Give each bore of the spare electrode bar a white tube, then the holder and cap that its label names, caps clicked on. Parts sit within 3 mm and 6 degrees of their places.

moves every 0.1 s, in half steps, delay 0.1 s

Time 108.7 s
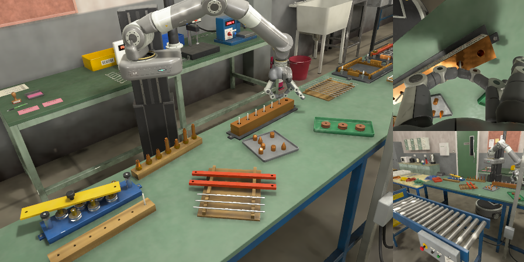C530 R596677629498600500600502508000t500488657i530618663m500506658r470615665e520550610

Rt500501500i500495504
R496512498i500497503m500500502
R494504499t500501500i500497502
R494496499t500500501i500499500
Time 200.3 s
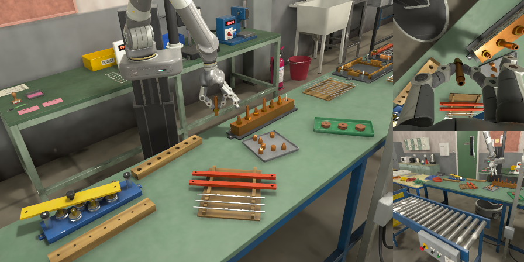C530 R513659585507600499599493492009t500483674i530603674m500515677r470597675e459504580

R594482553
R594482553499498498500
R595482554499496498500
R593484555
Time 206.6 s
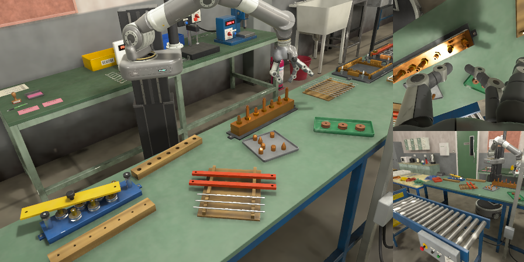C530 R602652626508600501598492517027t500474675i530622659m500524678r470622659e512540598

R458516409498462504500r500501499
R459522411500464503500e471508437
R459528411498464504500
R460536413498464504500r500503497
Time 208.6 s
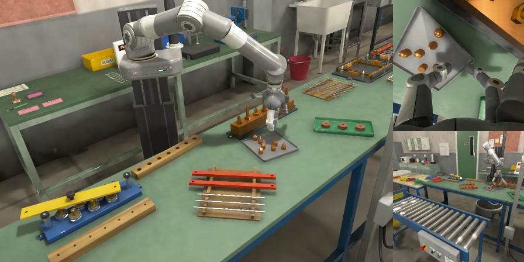C530 R576683570500600500543500590028t500473676i530624658m500524678r470622659e497555564

R499490481502512499500
R499490476502522499500
R498490474500530500500
R499490476500532500500
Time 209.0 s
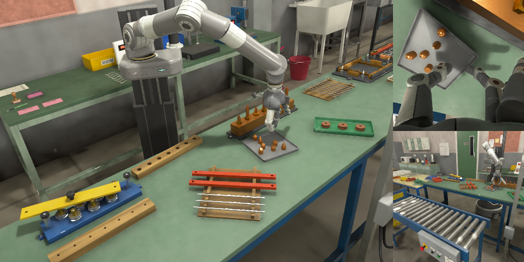C530 R576681566500600500554500584028t500473676i530624658m500524678r470622659e496555563

R501490474500534500500
R500490473500534500500
R498490474500534500500
R500492473500534500500
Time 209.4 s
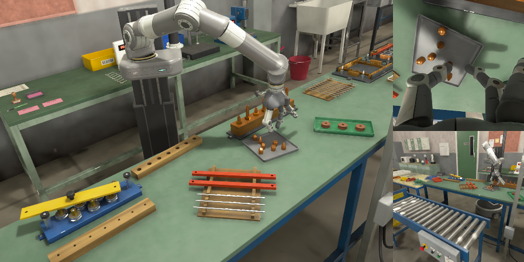C530 R576679560500600500574500567028t500473676i530624658m500524678r470622659e495554562

R499496476500530500500
R499502478500522500500
R499506481500514500500
R499504488
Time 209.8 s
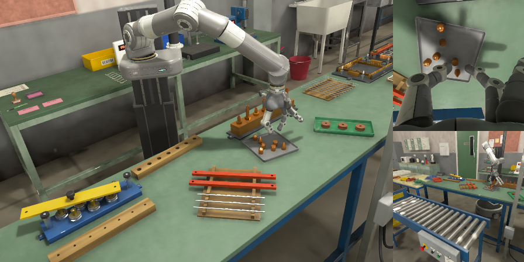C530 R576679554500600500586500551028t500473676i530624658m500524678r470622659e494554562

hold
hold
hold
R500502497498506501500
R500502493498512501500
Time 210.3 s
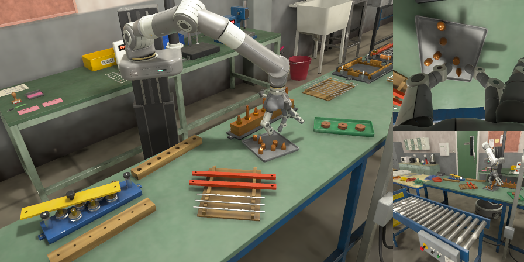C530 R576679553500600500587500550028t500473676i530624658m500524678r470622659e494554562

R500504493500520500500
R498506494500526500500
R498506494500528500500
R499506496500530500500e498506497
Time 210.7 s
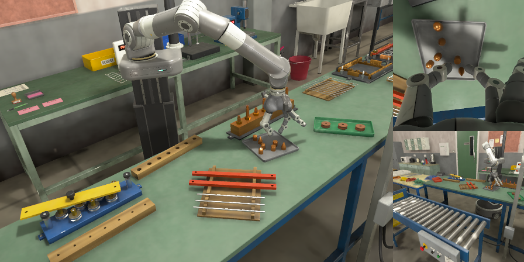C530 R576680552500600500593500536028t500473676i530624658m500524678r470622659e495555562

R499508498500530500500
R499510498500526500500
R500508500499520498500
R500508500499514498500
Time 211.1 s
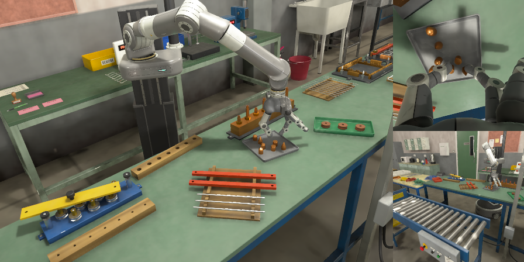C530 R576681551499600500599501517028t500473676i530624658m500524678r470622659e496556562

R499504498500506500500
hold
hold
hold
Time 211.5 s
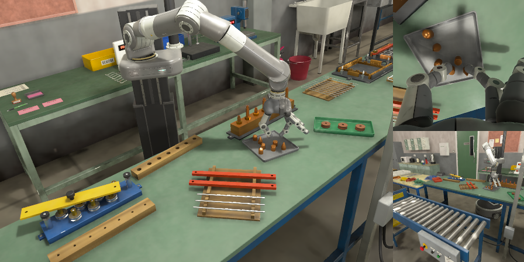C530 R576683551500600500600500508028t500473676i530624658m500524678r470622659e496557562

R498510501
R498522501
R498532501
R500536500t500505500m500496500r500503498
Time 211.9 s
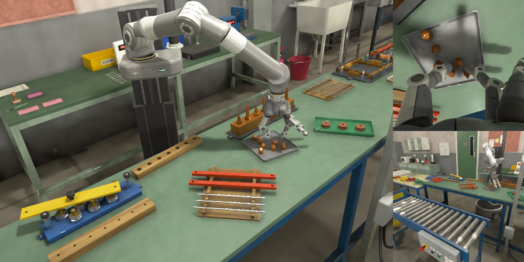C530 R575685551500600500600500508028t500473676i530624658m500524678r470622659e496558562

R500534500m500495500
R500524500t500505500m500495500
Rt500505500m500495500
R500502500t500505500m500495500
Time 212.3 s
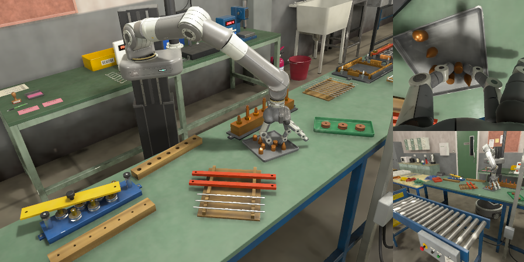C530 R576693551500600500600500508019t500478676i530624658m500520678r470624657e498563562

Rt500505498m500492497r500499501
Rt500514494i500497503m500477490r500494505
Rt500523489i500493506m500465481r500493506
Rt500525488i500490508m500462479r500492506
